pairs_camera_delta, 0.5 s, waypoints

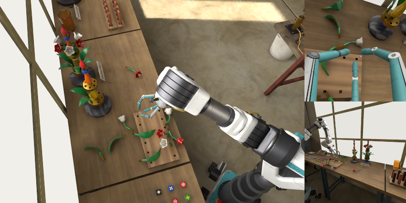R -52 50 1267, -63 38 68, 7 -84 53, 30, tips 0 -21 199, 18 11 199, -19 11 199. Base. Camera 1289, 1 -49 -87

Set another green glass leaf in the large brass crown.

position x=+54 y=+40 z=+25 rotation rx=+6.0 ry=-24.7 rz=-32.0 grip=-1 index index_x=+0 index_y=+0 index_z=+0 middle middle_x=+0 middle_y=+0 middle_z=+0 | base forward=+0 left=+0 turn_left=+0.0
